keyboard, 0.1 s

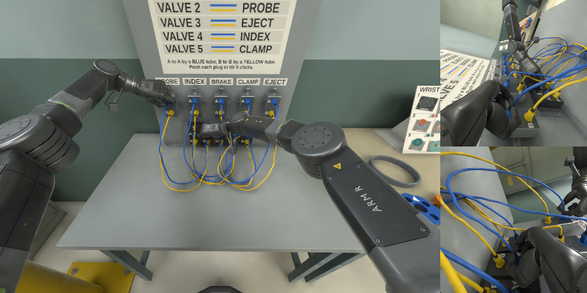R -62 463 600, -20 78 59, -98 -21 -6, 0, tips 21 37 106, 20 55 107, 7 45 64, -10 42 57, -22 41 52. L -211 301 607, 24 80 55, -97 21 12, 0, tips 20 -38 103, 19 -55 106, 7 -44 64, -10 -42 57, -22 -41 52. Base. Head 0 38. Camera 564, 0 65 76, 100 0 0

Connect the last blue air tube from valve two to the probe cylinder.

R> r1 s4 z9 thumb -1 -5 2 index -1 5 1 middle 0 -1 4 ring 0 1 -2 little 0 -1 3 L> r1 s2 z9 thumb -1 5 2 index -1 -5 2 middle 0 2 3 ring 0 -1 -1 little -1 -2 0
